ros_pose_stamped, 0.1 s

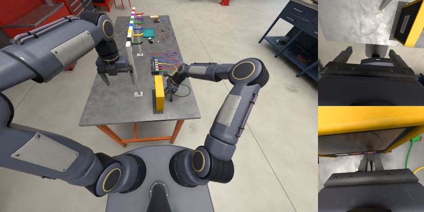R 535 -75 36, -1 52 -85, 100 1 -1, 19. L 420 151 273, 0 0 -100, 0 -100 0, 110. Camera 43 -4 634, 54 -4 -84, -7 -100 0
right_pose: {position: {x: 0.5353, y: -0.0753, z: 0.0356}, orientation: {x: -0.679, y: -0.682, z: -0.189, w: 0.195}}
right_gripper: {position: 0.0187}
left_pose: {position: {x: 0.4197, y: 0.1508, z: 0.2733}, orientation: {x: 1.000, y: 0.000, z: -0.001, w: 0.000}}
left_gripper: {position: 0.1100}

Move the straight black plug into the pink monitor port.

right_pose: {position: {x: 0.5360, y: -0.0761, z: 0.0359}, orientation: {x: -0.678, y: -0.683, z: -0.192, w: 0.192}}
right_gripper: {position: 0.0397}
left_pose: {position: {x: 0.4197, y: 0.1500, z: 0.2733}, orientation: {x: 1.000, y: 0.000, z: -0.001, w: 0.000}}
